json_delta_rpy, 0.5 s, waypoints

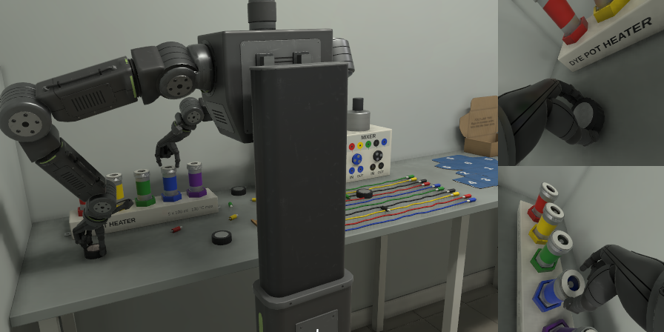R 489 146 183, 1 0 -100, 74 67 0, 35, tips 12 7 104, 12 72 105, 5 36 62, -8 33 55, -18 33 50. L 316 415 17, 0 0 -100, -89 -46 0, 53, tips 13 -8 105, 20 -73 106, 5 -73 105, -8 -33 53, -18 -33 48. Base. Camera -825 452 528, 88 -40 -27, -43 -90 -4

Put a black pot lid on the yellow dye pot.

{"right": {"position": {"x": -18.2, "y": -48.6, "z": 31.7}, "rotation": {"roll": -0.1, "pitch": 0.0, "yaw": -0.4}, "grip": 0.44, "thumb": {"thumb_x": 0.1, "thumb_y": 0.0, "thumb_z": 0.0}, "index": {"index_x": 0.0, "index_y": 0.2, "index_z": 0.0}, "middle": {"middle_x": 0.0, "middle_y": 0.0, "middle_z": 0.1}, "ring": {"ring_x": 0.0, "ring_y": -0.1, "ring_z": 0.0}, "little": {"little_x": 0.1, "little_y": 0.0, "little_z": 0.0}}, "left": {"position": {"x": 18.4, "y": -10.0, "z": 53.8}, "rotation": {"roll": 0.1, "pitch": 0.0, "yaw": -0.5}, "grip": 0.46, "thumb": {"thumb_x": 0.6, "thumb_y": -18.4, "thumb_z": -2.3}, "index": {"index_x": -1.0, "index_y": 9.2, "index_z": -1.0}, "middle": {"middle_x": 0.0, "middle_y": 11.2, "middle_z": -2.1}, "ring": {"ring_x": 0.1, "ring_y": 0.1, "ring_z": -3.0}, "little": {"little_x": 0.3, "little_y": 0.0, "little_z": -3.1}}, "base": {"forward": -0.4, "left": -0.4, "turn_left": 0.0}}
